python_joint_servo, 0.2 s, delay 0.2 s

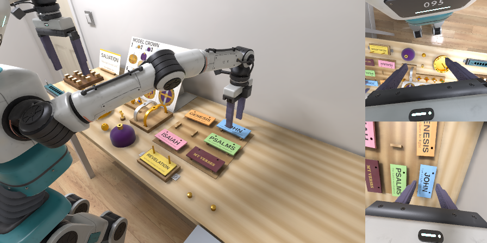R joints -66 137 19 34 145 -80 81, 524 -589 56, -2 1 -100, 96 -29 -2, 66. L joints 133 6 -86 88 -47 98 -92, 303 -40 297, 0 0 -100, 0 100 0, 128. Torso joints 304. Base. Camera -169 -718 580, 71 37 -60, 42 -90 -6
right.servo_j([-1.160, 2.387, 0.326, 0.598, 2.538, -1.393, 1.405])
right.gripper.move(0.066)
left.servo_j([2.324, 0.105, -1.492, 1.543, -0.818, 1.717, -1.612])
left.gripper.move(0.128)
torso.move(0.304)
base.move(0.000, 0.000, 0.000)

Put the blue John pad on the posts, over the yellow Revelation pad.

right.servo_j([-1.156, 2.339, 0.364, 0.705, 2.469, -1.291, 1.450])
left.servo_j([2.325, 0.105, -1.492, 1.544, -0.818, 1.717, -1.611])
